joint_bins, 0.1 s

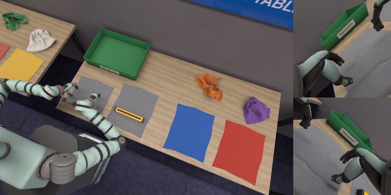R joints 41 36 -46 123 57 -113 105, 447 -89 68, -1 10 -99, 100 -1 -1, 48, tips 13 9 104, 18 70 105, 4 69 105. L joints 56 44 -62 122 59 -103 116, 448 79 68, -1 -10 -99, -100 1 0, 49, tips 12 -9 105, 18 -70 105, 4 -70 105. Torso joints 244. Base. Camera 242 -551 1122, 32 13 -94, 37 -93 0

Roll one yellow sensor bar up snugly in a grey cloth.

132 128 129 117 127 136 120 152 128 128 128 128 128 128 128 128 128 131 126 128 117 129 132 119 156 128 128 128 128 128 128 128 128 128 128 128 128 128
